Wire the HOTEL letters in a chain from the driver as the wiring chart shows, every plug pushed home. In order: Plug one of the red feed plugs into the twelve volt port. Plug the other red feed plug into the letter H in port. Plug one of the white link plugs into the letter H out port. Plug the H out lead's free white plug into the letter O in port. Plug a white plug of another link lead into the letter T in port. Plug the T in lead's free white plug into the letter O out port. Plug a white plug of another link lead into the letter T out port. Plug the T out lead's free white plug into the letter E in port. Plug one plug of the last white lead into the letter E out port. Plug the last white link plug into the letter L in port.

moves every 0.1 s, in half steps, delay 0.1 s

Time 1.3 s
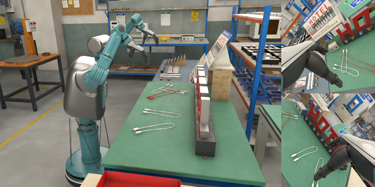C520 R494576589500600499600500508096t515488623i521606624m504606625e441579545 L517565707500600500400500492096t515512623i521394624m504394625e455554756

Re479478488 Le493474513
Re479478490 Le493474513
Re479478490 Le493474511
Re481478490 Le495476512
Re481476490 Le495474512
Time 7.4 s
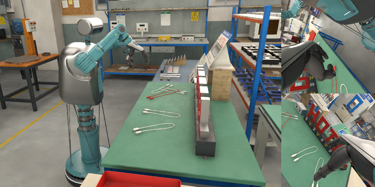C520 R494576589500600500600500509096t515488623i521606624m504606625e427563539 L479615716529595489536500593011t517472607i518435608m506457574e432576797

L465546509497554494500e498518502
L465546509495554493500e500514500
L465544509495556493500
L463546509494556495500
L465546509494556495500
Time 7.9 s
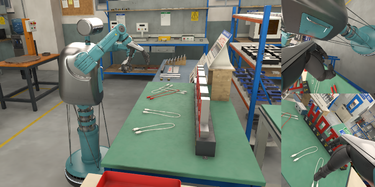C520 R494576589500600500600500509096t515488623i521606624m504606625e427563539 L470627718525592470576500565011t517472607i518435608m506456575e431581797

L465546511492554497500
L465544511492554497500
L465544509492554497500
L465546509492556497500e519518486
L465546509492554499500e520516484
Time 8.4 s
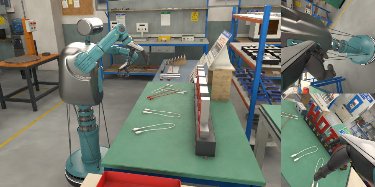C520 R494576589500600500600500509096t515488623i521606624m504606625e427563539 L460638720509589455598500521011t517472607i518435608m506456575e434588795

L467540509494550499500
L471538507494544499500
L471536507496528500500
R500500500 L473534506498512500500
L484522505
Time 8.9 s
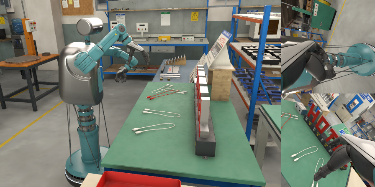C520 R494576589500600500600500509096t515488623i521606624m504606625e427562539 L451649722490586449598500480011t517472607i518435608m506456575e437593792

L494508501
L500500500502500500500
hold
hold
B502500496
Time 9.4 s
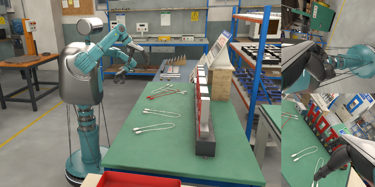C520 R494576589500600500600500509096t515488623i521606624m504606625e427562539 L448652722489586450598500478011t517472607i518435608m506456575e437594792

B508501484
B517502467
B525502452
B531502441
B534503435
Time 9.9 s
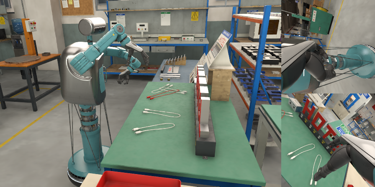C520 R493576581500600500600500500096t515488623i521606624m504606625e422562537 L459652717485586451595500470011t517472607i518435608m506456575e454594788

B533503435
B531502440
B526502450
B518502464
B509501480
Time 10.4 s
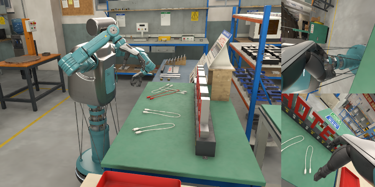C520 R487576559500600500597500477096t515488623i521606624m504606625e408562533 L486652700474586456586500449011t517472607i518435608m506456575e497594770

B504501490
B507503485
B514507469
B522511452
B527513441
